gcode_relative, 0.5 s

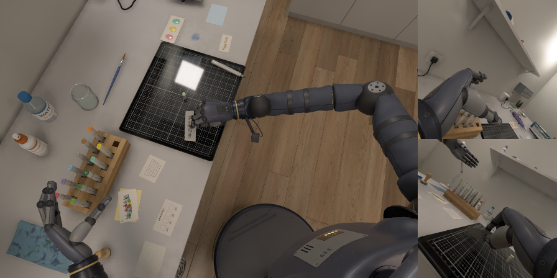R 570 100 57, 23 67 -71, 23 67 71, 0, tips 15 42 123, 17 52 125, 7 45 63, -10 43 56, -22 42 51. L 454 424 286, 78 -62 -9, -62 -74 -28, 96, tips 15 12 123, 21 -106 124, 4 -106 125, -13 -107 122, -28 -104 102. Camera 264 215 881, 28 -16 -95, -45 -89 2

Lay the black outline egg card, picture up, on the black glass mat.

T1 G91 G1 X-3.7 Y-12.0 Z-20.2 A0.0 B0.0 C0.0 S0.3
T2 G91 G1 X0.1 Y-0.1 Z0.0
